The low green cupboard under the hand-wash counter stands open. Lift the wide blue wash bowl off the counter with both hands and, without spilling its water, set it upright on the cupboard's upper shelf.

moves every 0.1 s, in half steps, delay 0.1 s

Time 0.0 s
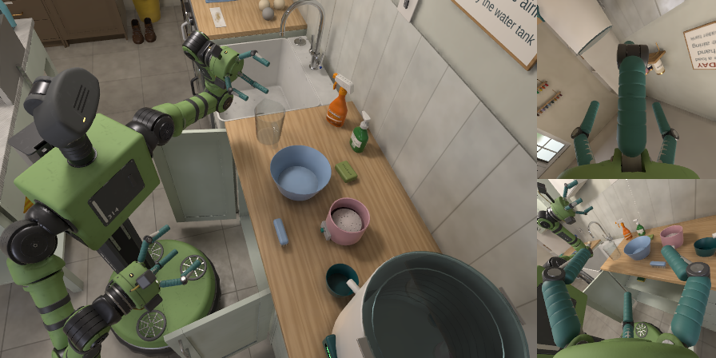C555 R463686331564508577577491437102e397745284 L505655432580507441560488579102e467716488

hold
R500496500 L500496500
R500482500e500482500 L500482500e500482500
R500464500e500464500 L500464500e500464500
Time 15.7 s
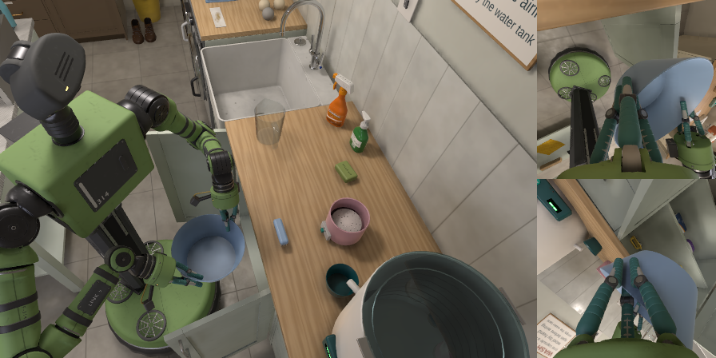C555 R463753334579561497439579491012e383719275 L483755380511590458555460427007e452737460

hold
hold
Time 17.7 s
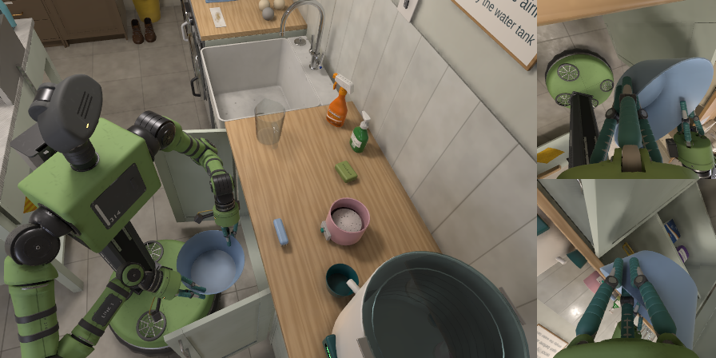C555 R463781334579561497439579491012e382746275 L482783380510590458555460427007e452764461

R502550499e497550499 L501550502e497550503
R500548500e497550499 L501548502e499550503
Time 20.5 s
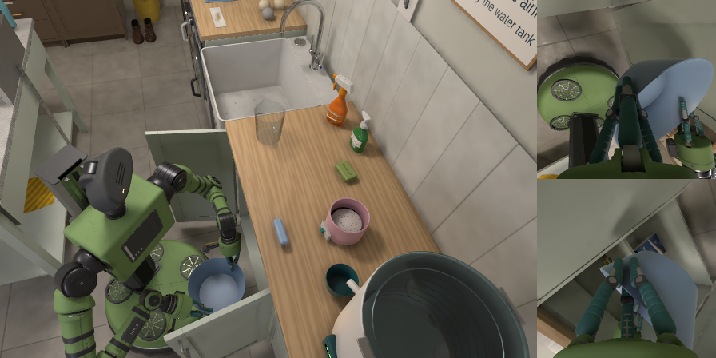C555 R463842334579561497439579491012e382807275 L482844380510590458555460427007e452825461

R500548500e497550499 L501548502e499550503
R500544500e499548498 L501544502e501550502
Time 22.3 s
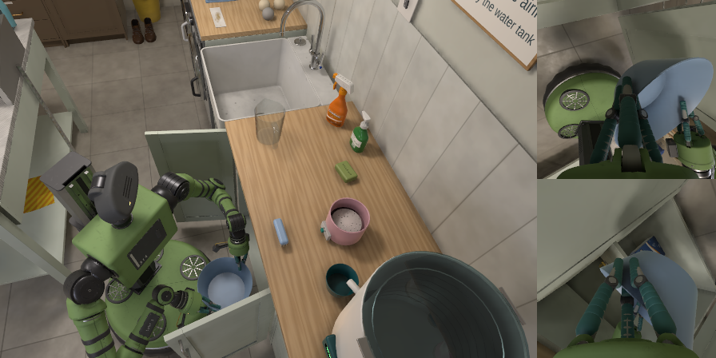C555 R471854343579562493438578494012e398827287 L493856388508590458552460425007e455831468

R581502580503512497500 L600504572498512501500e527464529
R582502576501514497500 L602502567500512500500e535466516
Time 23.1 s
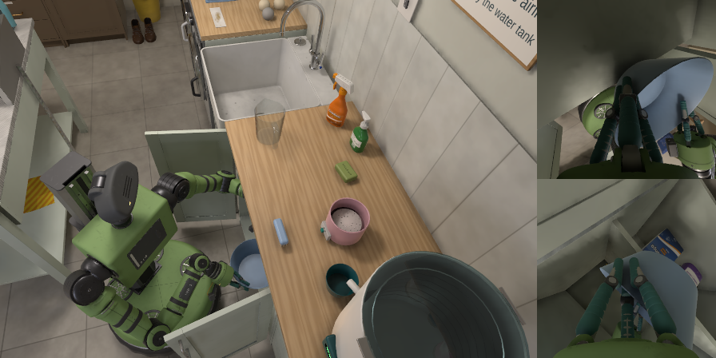C555 R499854366576561480438579504012e423829319 L528856407501590457538460417007e472820467

R595498519503500497500 L594498524500498500500
R598500510503492497500 L589498519500492500500
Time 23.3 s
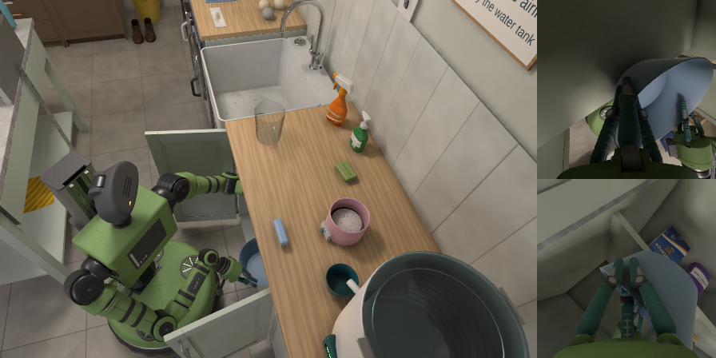C555 R507854369576561479438579505012e427827324 L537856409500590456537460416007e477818463

R605500499503486497500 L583500517500484500500
R608502494501482497500 L581500515498480501500
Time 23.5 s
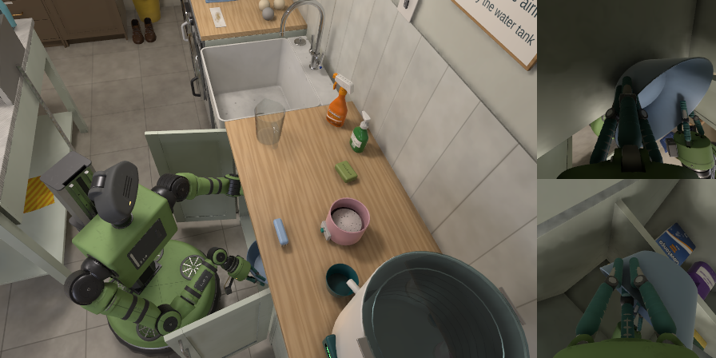C555 R516854370577561481439579504012e430824326 L544856410501590457539460417007e480816460

R603504493502482499500 L574504513499480503500
R590506493502484499500 L566506510499482503500
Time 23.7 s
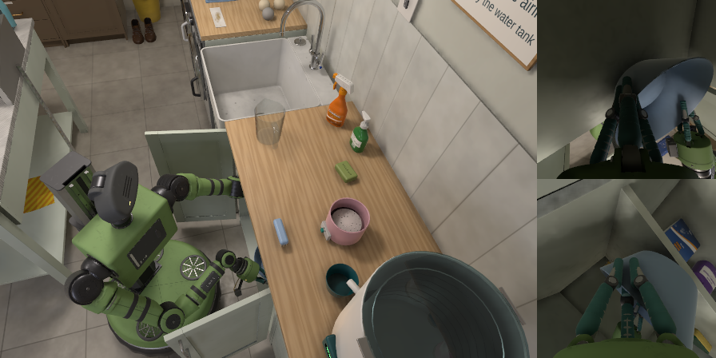C555 R525855369578561485439579500012e434820327 L551857412504590457544459420007e484814457

R574508494502488499500 L555508507500486500500
R558508496503490497500 L544508504500490500500
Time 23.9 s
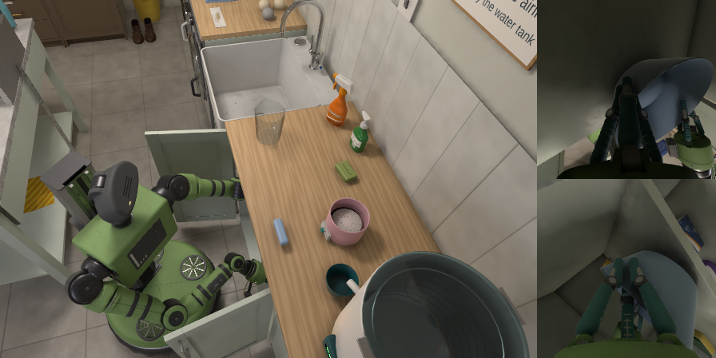C555 R533855369578561489438579497012e436817329 L557857412506590457548460422007e487812453

R539506498 L531506504500492500500
R525504500 L520504504
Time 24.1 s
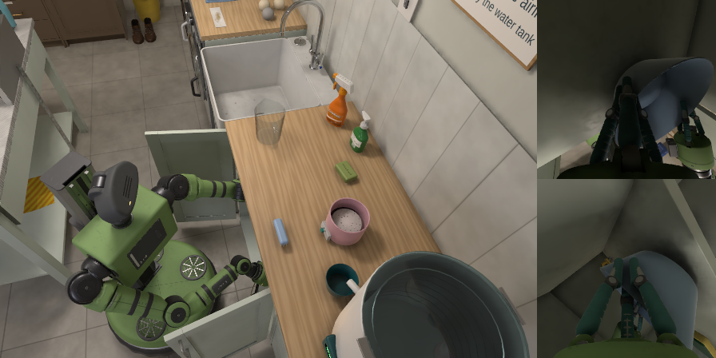C555 R538856368579561491439579496012e437815331 L560858413507590457550460423007e488811451

R513502500502498499500
hold
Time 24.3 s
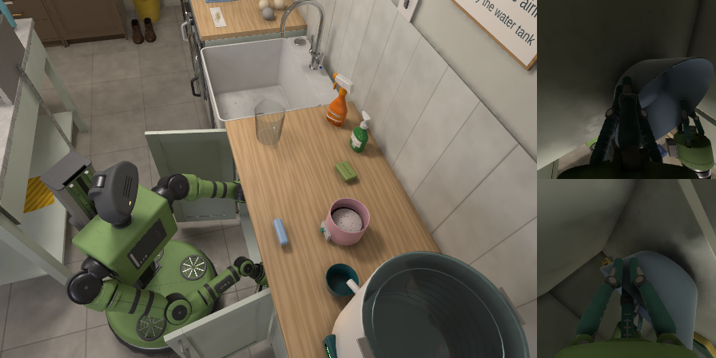C555 R540856368579561492439579495012e438815332 L562858413508590458551460424007e489811450

hold
hold
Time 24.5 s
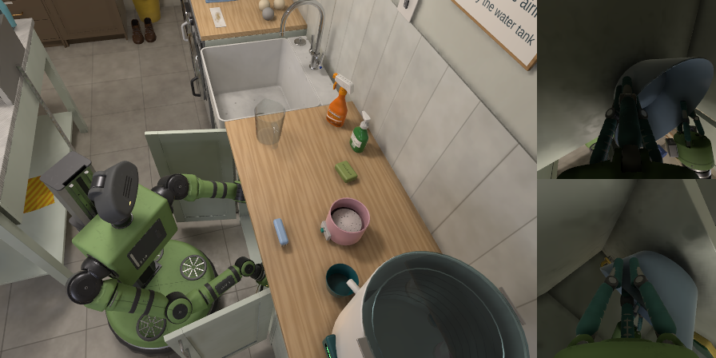C555 R540856368579561492439579495012e438814332 L562858413508590458551460424007e489810450

R500500500 L501500502
R500504500 L501504502
R500508500 L501508502
R500512500 L501510502
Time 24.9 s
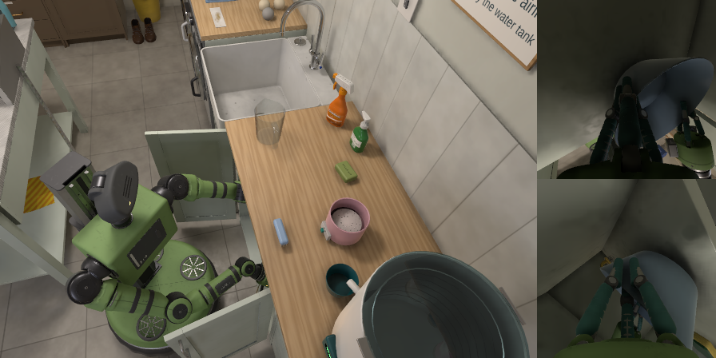C555 R540857368579561492439579495012e438815332 L562859413508590458551460424007e489811450

R500512500 L501512502
R500514500 L501512502
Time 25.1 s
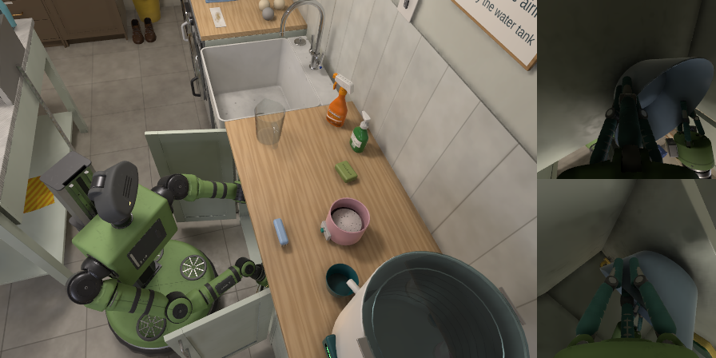C555 R540858368579561493439579495012e438815333 L562860413508590458551460424007e489811450

R498514501 L501514502
R498514501 L499514503
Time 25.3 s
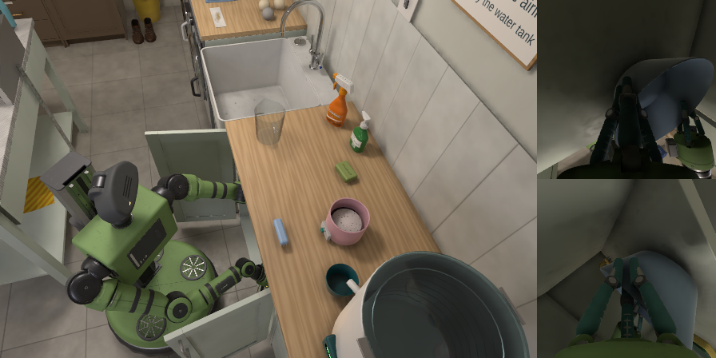C555 R540859368579561493439579495012e438815333 L562861413508590458551460424007e489811449

R498514501 L499514503
R500500500 L500500500
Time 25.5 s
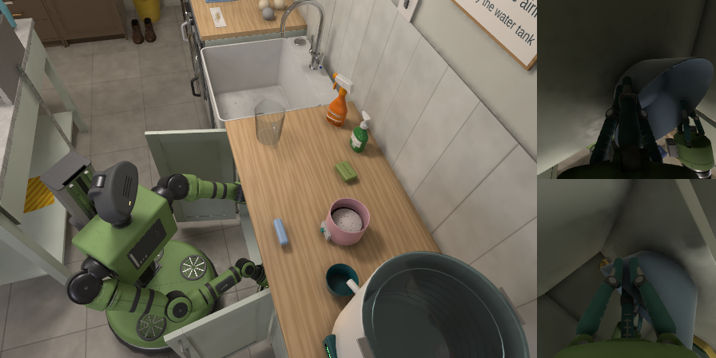C555 R540859368579561493439579495012e438815333 L562861413508590458551460424007e489811449

R500498500
L501498502
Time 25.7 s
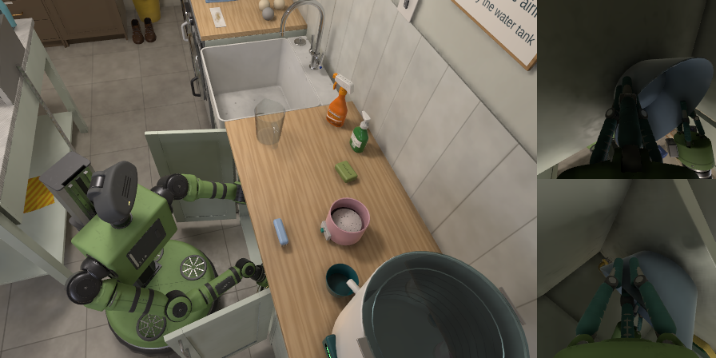C555 R540860368579561493438578495012e438815333 L562861413508591458551460424007e489811449

hold
hold
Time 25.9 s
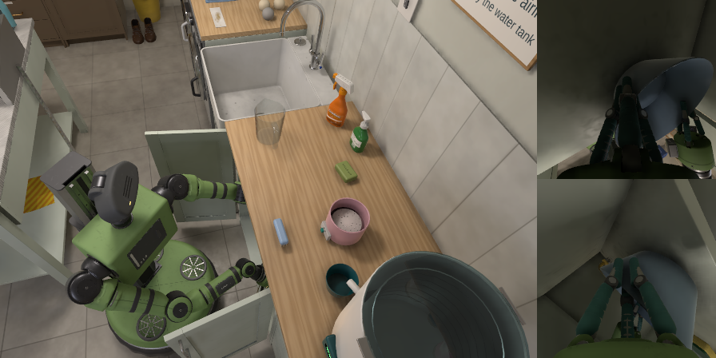C555 R540859368579561492438579495012e438815333 L562861413508590458551460424007e489811450

hold
R500500500500500500500
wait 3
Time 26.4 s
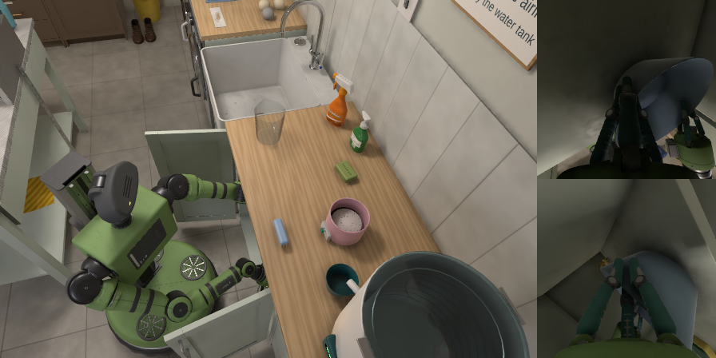C555 R540859368579561492438579495012e438815333 L562861413508590457551460424007e489811450

R500500500500500500535 L500498500500500500539
hold
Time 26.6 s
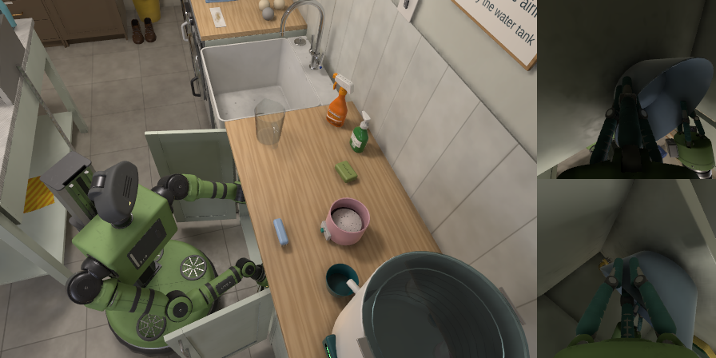C555 R540859368579561492438578495016e438815333 L562861413508590458551460424008e489811450

hold
hold
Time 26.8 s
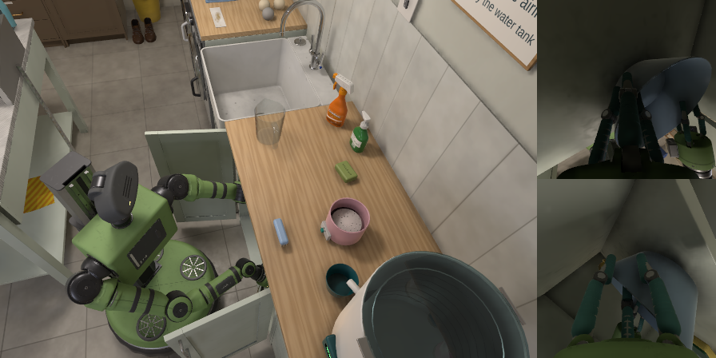C555 R540859368579561492438578495047e438815333 L562861413508590458551460424043e489811450

hold
hold
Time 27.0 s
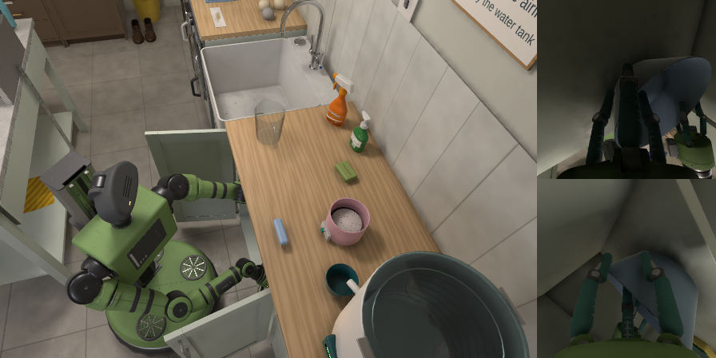C555 R540859368579561492438579495047e438815333 L562861413508590457551460424047e489811450

R498500501502500499506 L499498503498500501507
R492496501501502497500 L500492506498502501500
R485490501503504497500 L501480515496504501500
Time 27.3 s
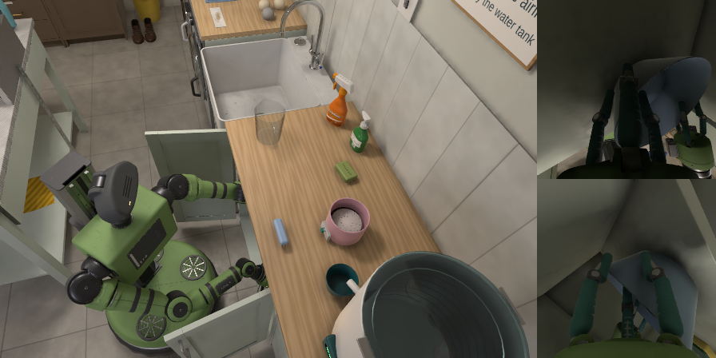C555 R540859368579561493438579495052e438815333 L562861413508590457551459424053e489811450

R479484501 L501462527492510501500
R473478501501506497500 L499446536490514501500
